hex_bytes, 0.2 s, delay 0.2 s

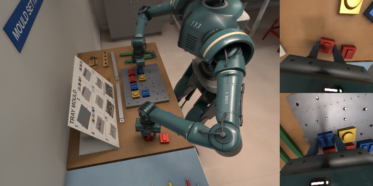R -45 792 864, 0 100 0, 16 0 -99, 49. L -6 814 420, 0 100 0, 99 0 -11, 42. Base. Camera 832, -5 76 65, 100 6 0

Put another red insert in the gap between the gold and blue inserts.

7E97FF73080480D8388CD8287F5712800800800B5F800800800
